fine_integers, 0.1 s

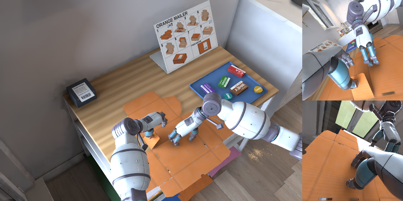R 701 -52 823, 0 0 -100, 33 94 0, 55, tips 21 21 154, 30 96 155, 6 97 155. L 804 37 872, 6 -29 -96, -16 94 -29, 55, tips 21 -21 153, 30 -96 155, 6 -96 154. Base. Camera 275 486 1996, 48 -37 -79, -60 -80 1
70077,-5165,82331,5233,30966,-67,5475,2139,2100,15379,2983,9556,15465,553,9674,15452,80391,3742,87222,-2618,30644,-4592,5480,2114,-2076,15261,2962,-9587,15462,600,-9606,15426,0,0,0

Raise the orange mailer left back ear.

70018,-5254,80896,5275,30973,-295,5562,2235,2202,15397,2983,10056,15565,553,9674,15552,80562,1961,85489,-2644,30879,-3564,5406,2128,-2197,15241,2961,-9522,15472,602,-9553,15436,0,18,2
